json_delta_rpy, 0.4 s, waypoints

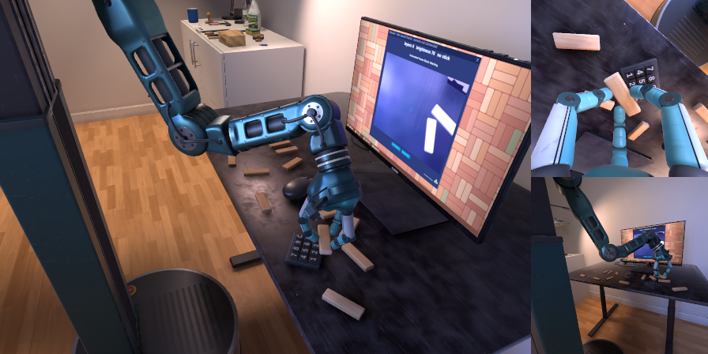R 386 -330 814, 0 -1 -100, -6 100 -1, 29, tips 0 -21 151, 22 13 152, -18 10 151. Base. Camera 82 -748 1282, 31 78 -55, 93 -37 0

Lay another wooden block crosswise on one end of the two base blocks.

{"arm": {"position": {"x": 44.7, "y": 142.3, "z": 0.5}, "rotation": {"roll": 0.3, "pitch": -0.1, "yaw": 8.2}, "grip": 0.09, "thumb": {"thumb_x": 0.0, "thumb_y": 2.3, "thumb_z": -0.5}, "index": {"index_x": -7.8, "index_y": -4.9, "index_z": -2.9}, "middle": {"middle_x": 3.1, "middle_y": -1.8, "middle_z": -1.3}}, "base": {"forward": -0.1, "left": 0.0, "turn_left": 0.0}}
